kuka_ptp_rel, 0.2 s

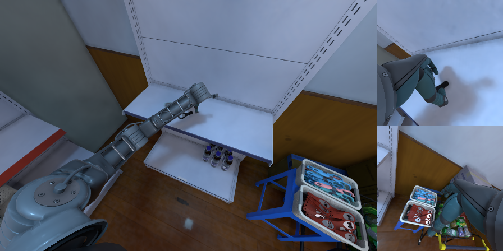R joints 66 51 -33 86 57 -89 16, 639 -402 1125, 0 0 -100, 100 0 0, 96, tips 15 -12 123, 21 106 124, 4 106 125, -13 107 122. L joints 42 36 -25 87 9 -104 70, 624 428 941, 1 1 -100, -45 -89 -2, 28, tips 16 -17 107, 16 -76 108, 6 -44 74, -10 -40 66. Torso joints 322. Base. Head 46 52. Camera 212 54 1479, 43 44 -79, 72 -70 0

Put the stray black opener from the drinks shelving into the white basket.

R: PTP_REL {A1 -0.02, A2 0.05, A3 0.02, A4 0.04, A5 0.03, A6 -0.01, A7 -0.01}
L: PTP_REL {A1 -2.08, A2 0.34, A3 0.78, A4 -1.13, A5 -1.22, A6 0.46, A7 2.62}
L: GRIP(28.1)
